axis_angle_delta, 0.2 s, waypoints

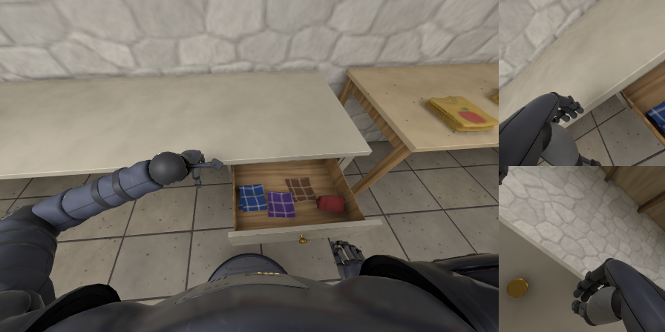R 196 -313 716, 87 0 -50, 50 0 87, 3, tips 15 38 124, 21 56 125, 4 56 126, -12 57 122, -28 59 109. L 452 138 862, 3 0 -100, -100 0 -3, 79, tips 15 0 124, 21 -94 125, 4 -94 126, -13 -95 122, -27 -94 107. Base. Head -5 55. Camera 122 -6 1354, 57 -5 -82, -9 -100 0

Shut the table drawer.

right position: 0.6 0.1 -0.2; gripper: 0.3; thumb: 0.0 0.0 0.0; index: 0.0 0.0 0.0; middle: 0.0 0.0 0.0; ring: 0.0 0.0 0.0; little: 0.0 0.0 0.0
left position: 0.0 0.0 0.0; gripper: 7.9; thumb: 0.0 0.0 0.0; index: 0.0 0.0 0.0; middle: 0.0 0.0 0.0; ring: 0.0 0.0 0.0; little: 0.0 -0.1 0.0
base: 0.0 0.0 0.0
